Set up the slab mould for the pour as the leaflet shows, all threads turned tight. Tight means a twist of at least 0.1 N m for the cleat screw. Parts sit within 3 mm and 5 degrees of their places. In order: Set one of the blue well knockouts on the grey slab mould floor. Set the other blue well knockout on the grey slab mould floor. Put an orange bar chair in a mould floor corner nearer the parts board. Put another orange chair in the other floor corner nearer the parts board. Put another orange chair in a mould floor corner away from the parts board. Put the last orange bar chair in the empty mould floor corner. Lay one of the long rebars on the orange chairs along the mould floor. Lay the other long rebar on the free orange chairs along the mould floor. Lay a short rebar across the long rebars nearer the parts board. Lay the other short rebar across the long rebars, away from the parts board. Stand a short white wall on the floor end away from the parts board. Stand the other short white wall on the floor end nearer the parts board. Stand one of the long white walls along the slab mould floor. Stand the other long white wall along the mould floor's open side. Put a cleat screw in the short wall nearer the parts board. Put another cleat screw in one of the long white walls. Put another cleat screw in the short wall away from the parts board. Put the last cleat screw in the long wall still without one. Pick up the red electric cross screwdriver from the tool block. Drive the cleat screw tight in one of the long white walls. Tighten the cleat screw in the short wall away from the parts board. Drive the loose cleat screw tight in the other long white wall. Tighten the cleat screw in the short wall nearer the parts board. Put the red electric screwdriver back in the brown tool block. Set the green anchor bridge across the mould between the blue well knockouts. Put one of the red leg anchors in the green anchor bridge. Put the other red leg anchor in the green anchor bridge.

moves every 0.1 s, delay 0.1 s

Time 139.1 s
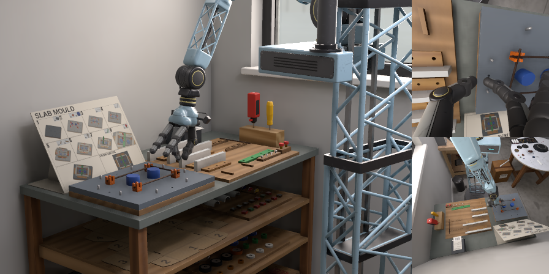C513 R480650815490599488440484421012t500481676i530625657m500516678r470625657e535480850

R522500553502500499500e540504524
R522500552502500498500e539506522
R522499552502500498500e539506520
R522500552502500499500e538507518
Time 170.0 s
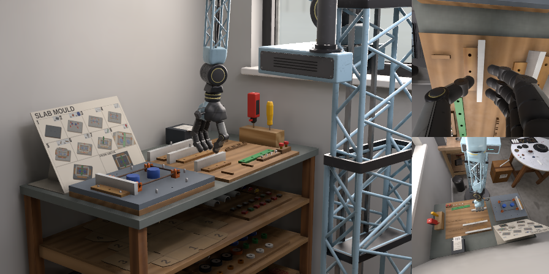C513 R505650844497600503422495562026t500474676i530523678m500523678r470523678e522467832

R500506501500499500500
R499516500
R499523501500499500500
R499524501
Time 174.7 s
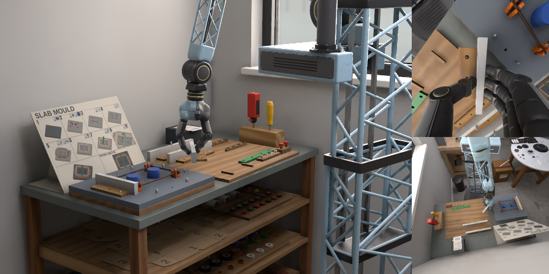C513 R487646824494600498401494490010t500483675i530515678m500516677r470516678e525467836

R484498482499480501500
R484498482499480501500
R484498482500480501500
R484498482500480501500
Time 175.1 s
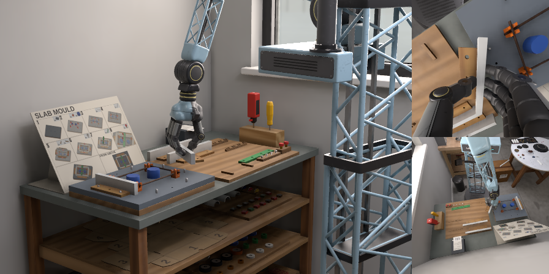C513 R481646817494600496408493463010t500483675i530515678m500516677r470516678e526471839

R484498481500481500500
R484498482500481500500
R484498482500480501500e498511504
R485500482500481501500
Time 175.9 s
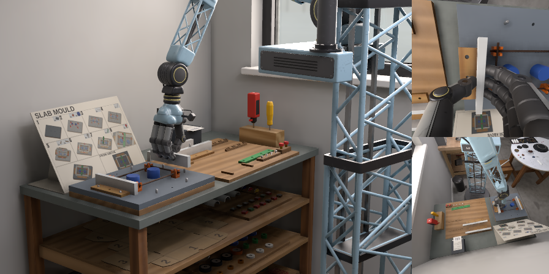C513 R468647803496600493437492422010t500483675i530515678m500516677r470516678e522479840

hold
hold
R500502498499500500500
R500504497
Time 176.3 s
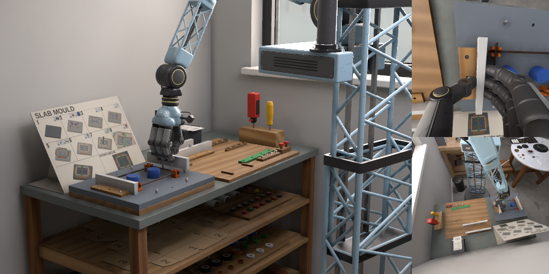C513 R467648802496600493438492422010t500483675i530515678m500516677r470516678e521480839

R501504498
R500503499
R500506499
R500508500
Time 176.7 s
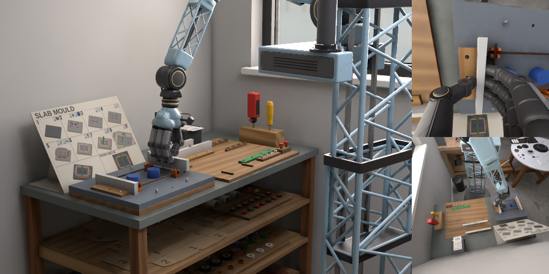C513 R467649801496600492438492422010t500483675i530515678m500516677r470516678e520482839

R501510500
R501509500
R501506500
hold
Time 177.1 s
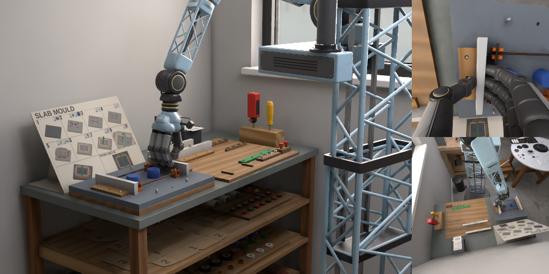C513 R467653801496600492439492421010t500483675i530515678m500516678r470516678e519484839

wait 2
Rt500513495i500492497m500493498r500492497
Rt500501500i500499500m500499500r500499500
Rt500499500i500501500m500501500r500501500
hold
Rt500500499i500501499m500501499r500500499
Rt500499500r500501500
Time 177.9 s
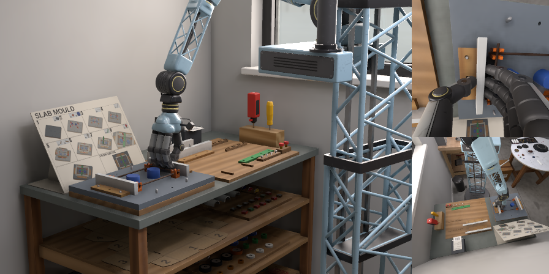C513 R467654801496600492439492422014t500480675i530517678m500518678r470518678e518485839

Rt500498500i500502500m500502500r500502500
Rm500502500
Rm500501500
Ri500502500m500501500r500501500
Rt500499500m500501500
Rr500501500
Rt500499500i500501500
Rt500499500
hold
R499500500
hold
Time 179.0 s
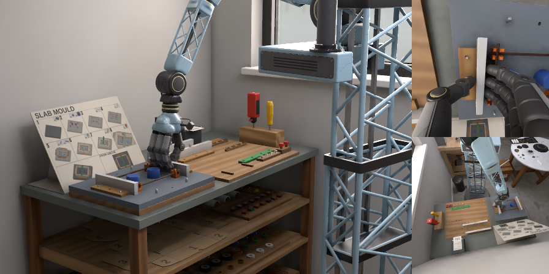C513 R467654801496600492438492422020t500477675i530521678m500520678r470521678e518485839

hold
hold
R501487502500501500500e508492504
R501475505500503500500t500497500i500502500m500503500r500502500
R503474515500508500500i500503500r500503500
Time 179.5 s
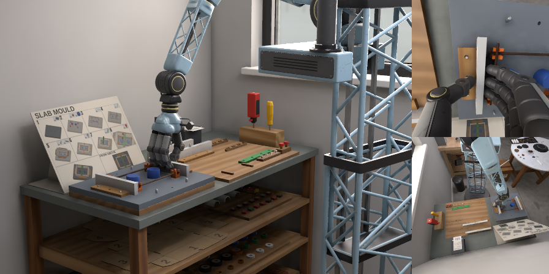C513 R467653801496600492438492422020t500477675i530521678m500520678r470521678e519484839

R506483524500514500500
R507493531500518499500
R507498533500519499500
R508500534500519499500
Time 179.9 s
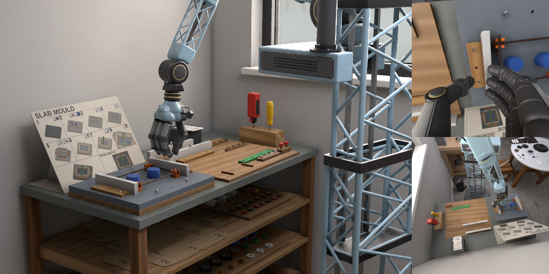C513 R469645810495600493426492434025t500475676i530523678m500523678r470523678e526477842

R508500534500519500500e514498510
R507500533500520500500e514498510
R507500534500520499500
R507499533501519499500
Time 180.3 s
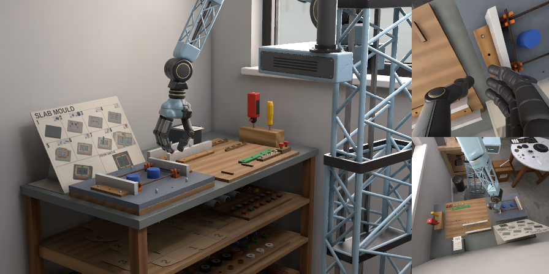C513 R472645823494600495410492457025t500474676i530524678m500523678r470524678e531476846

R508500533501519499500
R507500533500519500500
R507500534500520500500
R508500534501520500500
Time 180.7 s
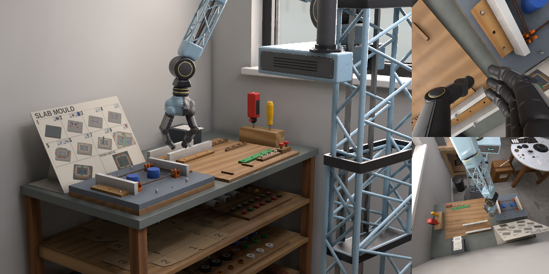C513 R474645837494600497402494483026t500474676i530524678m500523678r470524678e536475849

R507499532501519499500e510501507
R507500532500519499500e511504509
R508500534500519499500e510503508
R507500535501519500500e508501505
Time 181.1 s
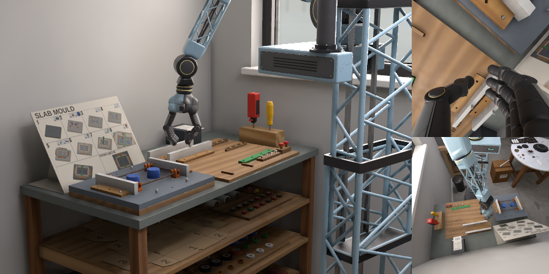C513 R478645850495600499401495511026t500474676i530524678m500523678r470524678e540476852

R507500533501519500500
R507500533501520500500
R507500533500520499500
R507504534500518499500
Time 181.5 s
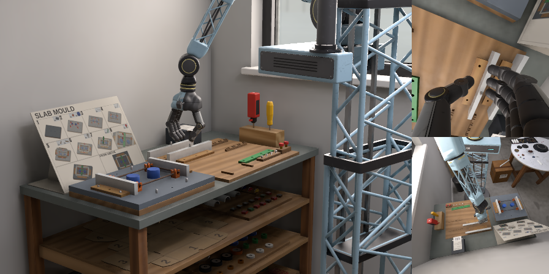C513 R480645864495600501408495538026t500474676i530524678m500523678r470524678e544477854

R508509534500516500500
R507515529501511500500
R505517522501506500500
R502512511
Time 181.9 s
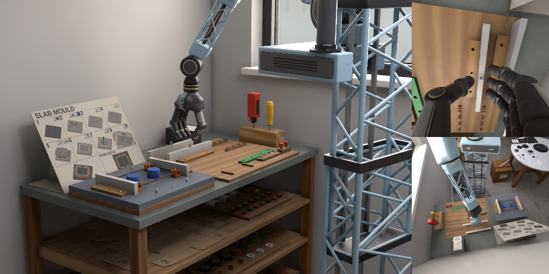C513 R484648878496600502419496558026t500474676i530524678m500523678r470524678e546482858

hold
hold
hold
R500511498
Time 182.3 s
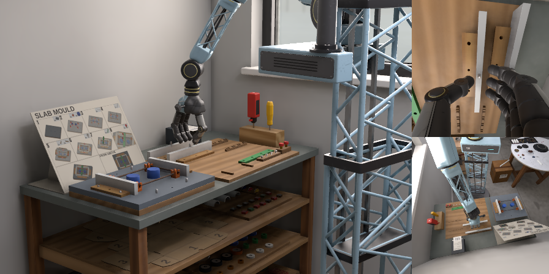C513 R484651881496600503420495559026t500474676i530524678m500523678r470524678e546485859

R500521497500501500500
R500526497e494520503
R499521499
R501513500
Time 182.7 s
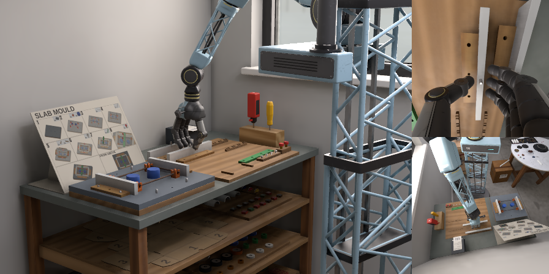C513 R484658880497600503420496560026t500474676i530524678m500523678r470524678e544490859

hold
hold
Rt500501500i500499500m500499500r500498500
Rt500504500i500495500m500496500r500495500
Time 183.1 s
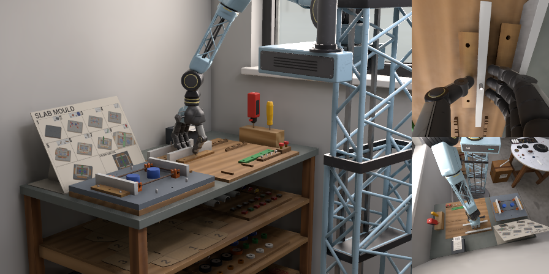C513 R484661880496600503420495560026t500474676i530524678m500523678r470524678e543493859

Rt500508500i500492500m500492500r500492500
Rt500504500i500495500m500496500r500495500
Rt500504500i500495500m500496500r500495500
Rt500501500i500496500m500496500r500496500
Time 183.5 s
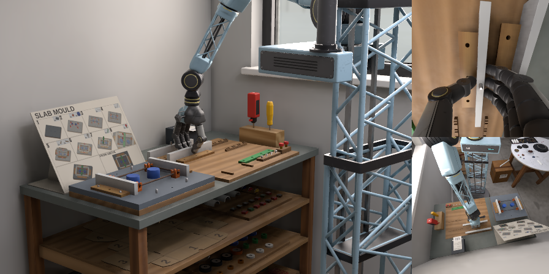C513 R484661880496600503420495560015t500480676i530518678m500518678r470517678e543493859

Rt500510496i500495498m500495498r500495498
Rt500520491i500491496m500491496r500491496
R500499500t500528486i500487494m500487495r500487494
R500490500
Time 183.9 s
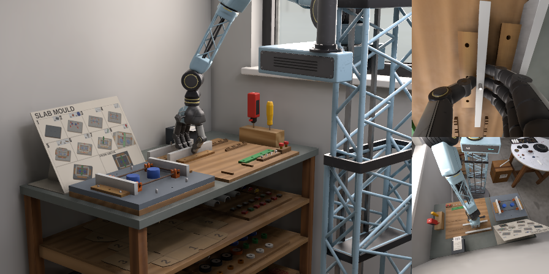C513 R484661880496600503420495560011t500482675i530516678m500516677r470515678e543493859

R500481500i500486494m500487495r500486494
R500477500
R500480500
R500487500
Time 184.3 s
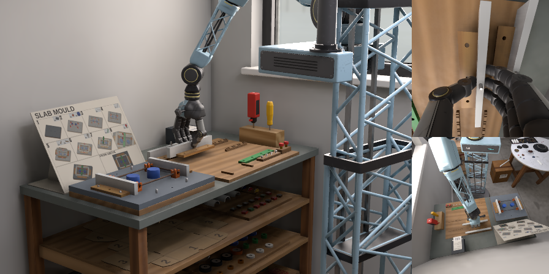C513 R484654880496600503420495560010t500482675i530515677m500515677r470515678e544488859

hold
hold
hold
R500487499
R500473497
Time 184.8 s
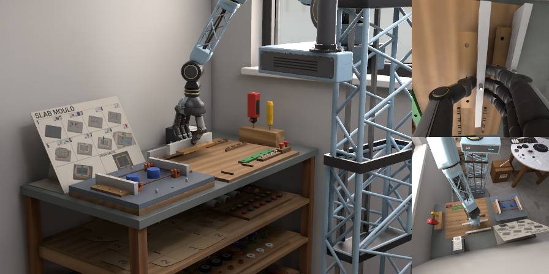C513 R484652880496600503420495560010t500482675i530515677m500515677r470515678e545485858

R498462489
R497463477e503466487
R494472463
R493483452
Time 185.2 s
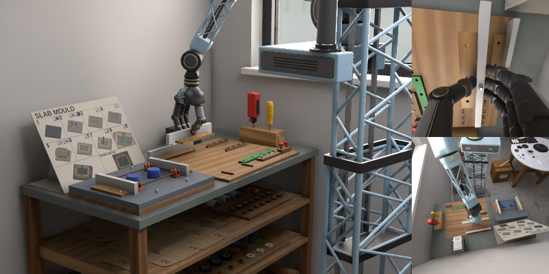C513 R484640876496600503420495560010t500482675i530515677m500515677r470515678e547474855

R492493446
R493498445
R493500445499500500500
R493499445
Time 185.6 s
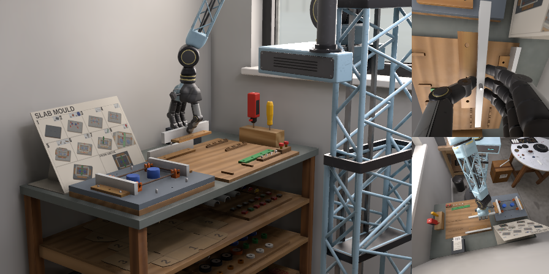C513 R481635855496600503420495560010t500482675i530515677m500515677r470515678e537464843

R493499445e468488463
R493500445500500500500e467489459
R493500445e467490456
R493499445e468491453
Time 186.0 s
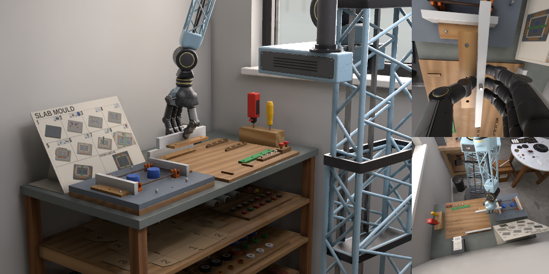C513 R478635833495600503420494560010t500482675i530515677m500515677r470515678e523459828

R493500445e469492451
R493500445500500500500e471493449
R493499445e473494447
R493499445e476495446
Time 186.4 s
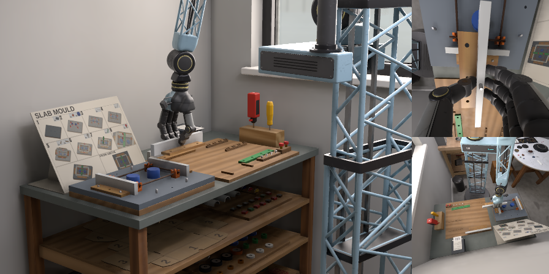C513 R475636811495600503421494560010t500482675i530515677m500515677r470515678e510455807

R493500445e479497445
R494500445500500500500e482498446
R494500445e485498447
R494500445500500501500e488499448
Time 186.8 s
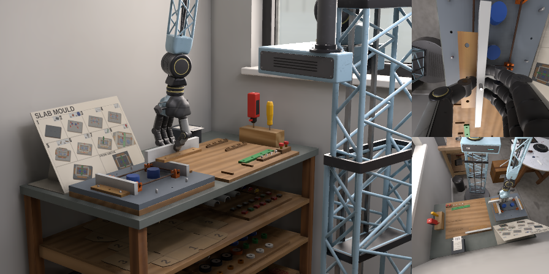C513 R472636788495600504421494561010t500482675i530515677m500515677r470515678e500454784

R493504447e489503449
R494509450
R496518462
R498526474
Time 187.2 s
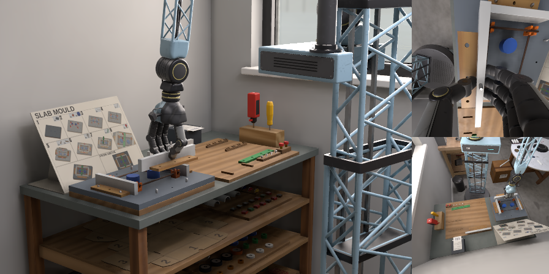C513 R469637767494600504421493561010t500482675i530515677m500515677r470515678e495455763

R498529488
R500526495
R500515499
R501505500
